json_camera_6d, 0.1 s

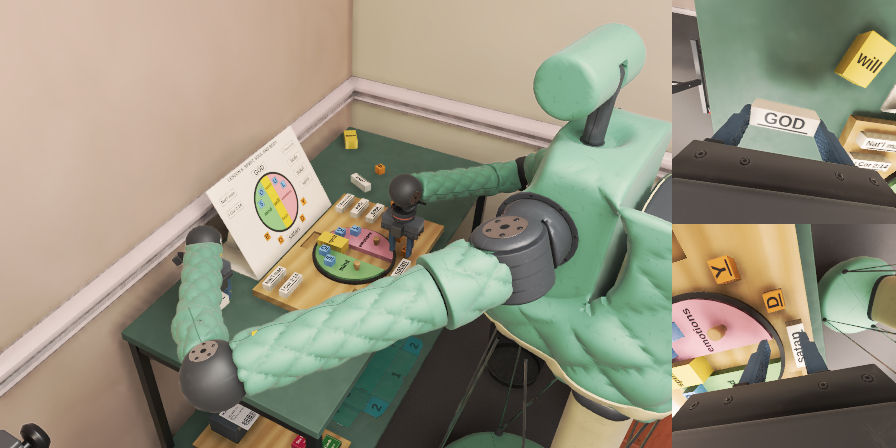R 185 73 1765, 0 78 62, 86 32 -41, 40. L -313 209 1593, 0 78 62, 56 -52 65, 82. Base. Camera 1236, 0 -78 -62
{"right": {"position": [0.185, 0.073, 1.765], "rotation": [0.515, -0.537, 0.668, 0.857, 0.318, -0.405], "gripper": 0.040}, "left": {"position": [-0.313, 0.209, 1.593], "rotation": [-0.829, -0.349, 0.438, 0.560, -0.519, 0.647], "gripper": 0.082}, "base": [0.000, 0.000, 0.000]}

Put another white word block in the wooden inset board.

{"right": {"position": [0.182, 0.032, 1.810], "rotation": [0.565, -0.517, 0.643, 0.825, 0.349, -0.444], "gripper": 0.040}, "left": {"position": [-0.276, 0.164, 1.623], "rotation": [-0.836, -0.341, 0.431, 0.549, -0.522, 0.653], "gripper": 0.073}, "base": [0.000, 0.000, 0.001]}
